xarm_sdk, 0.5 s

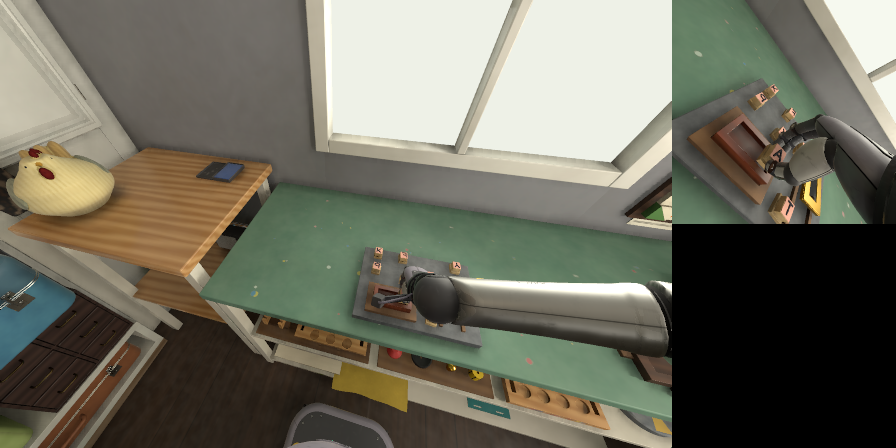R 412 -78 79, 0 0 -100, 100 1 0, 17, tips 13 25 104, 20 55 105, 5 54 105, -8 36 47. Base. Camera 129 18 574, 67 17 -72, 25 -97 0
arm.set_servo_cartesian([411.7, -78.2, 78.8, -179.9, 0.1, 90.8])
arm.set_gripper_position(180)
arm.move_thumb(12.6, 24.7, 104.2)
arm.move_index(19.5, 54.6, 105.1)
arm.move_middle(4.8, 54.2, 104.9)
arm.move_ring(-8.3, 35.9, 46.7)
base.move(0.0, 0.0, 0.0)

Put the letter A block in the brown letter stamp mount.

arm.set_servo_cartesian([412.2, -78.2, 67.4, -180.4, -0.1, 91.5])
arm.set_gripper_position(24)
arm.move_thumb(13.7, 40.3, 99.3)
arm.move_index(18.6, 47.1, 103.0)
arm.move_middle(4.6, 46.8, 101.8)
arm.move_ring(-8.3, 35.9, 46.6)
